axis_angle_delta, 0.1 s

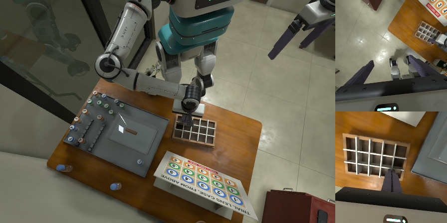R 427 -229 38, 1 -1 -100, -55 -84 0, 3. L 420 133 379, 0 0 -100, 0 -100 0, 128. Base. Camera 652 -419 852, -34 15 -93, 38 93 1

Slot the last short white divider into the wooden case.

right position: 0.0 0.0 -0.1; rotation: -0.28 -0.94 -0.19 0.1; gripper: 1.8
left position: 0.0 0.0 0.0
base: 0.0 0.0 0.0
